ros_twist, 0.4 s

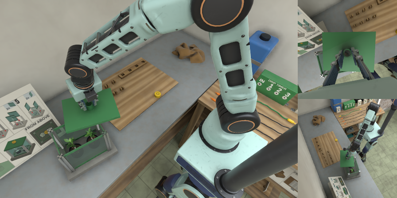R 478 256 282, 26 -5 -96, -17 -99 1, 30. Base. Camera 35 426 869, 39 -48 -78, -73 -69 6

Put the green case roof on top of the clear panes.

twist: {linear: {x: -0.051, y: 0.191, z: -0.021}, angular: {x: 0.01, y: 0.00, z: 0.48}}
gripper: {position: 0.016}
cmd_vel: {linear: {x: 0.000, y: 0.000}, angular: {z: 0.000}}
